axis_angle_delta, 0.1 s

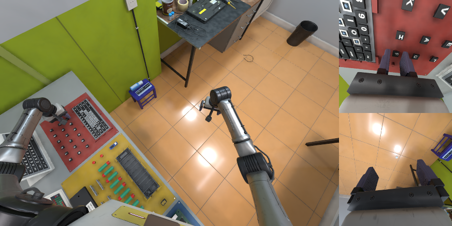R 565 -139 58, 0 0 -100, 0 100 0, 94. L 301 691 32, 0 0 -100, -86 51 0, 26. Camera 214 14 772, 35 9 -93, 26 -97 0

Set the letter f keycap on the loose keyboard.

right position: 0.0 0.0 0.0
left position: 0.0 0.0 -0.8
